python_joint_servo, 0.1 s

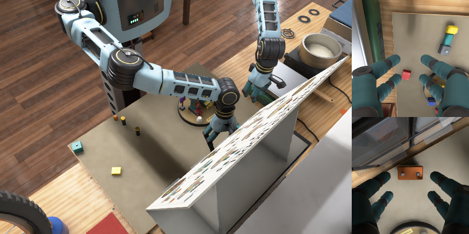R joints 88 7 -106 59 -98 73 -7, 603 -59 942, 21 -12 -97, -47 -88 1, 61, tips 19 -39 131, 19 39 131, -19 38 131, -19 -38 131. L joints 94 32 -104 78 -84 79 -44, 554 171 985, 0 0 -100, 3 -100 0, 31, tips 19 24 131, 19 -24 131, -19 -23 131, -19 23 131. Torso joints 765. Base. Camera 853 -526 1796, -42 40 -81, 67 74 2
right.servo_j([1.528, 0.124, -1.850, 1.022, -1.714, 1.274, -0.118])
right.gripper.move(0.061)
right.move_thumb(0.019, -0.039, 0.131)
right.move_index(0.019, 0.039, 0.131)
right.move_middle(-0.019, 0.038, 0.131)
right.move_ring(-0.019, -0.038, 0.131)
left.servo_j([1.637, 0.564, -1.815, 1.357, -1.472, 1.377, -0.760])
left.gripper.move(0.031)
left.move_thumb(0.019, 0.024, 0.131)
left.move_index(0.019, -0.024, 0.131)
left.move_middle(-0.019, -0.023, 0.131)
left.move_ring(-0.019, 0.023, 0.131)
torso.move(0.765)
base.move(0.000, 0.000, 0.000)

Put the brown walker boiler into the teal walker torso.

right.servo_j([1.512, 0.121, -1.863, 1.020, -1.738, 1.246, -0.102])
right.move_index(0.019, 0.038, 0.131)
right.move_ring(-0.019, -0.039, 0.131)
left.move_index(0.019, -0.023, 0.131)
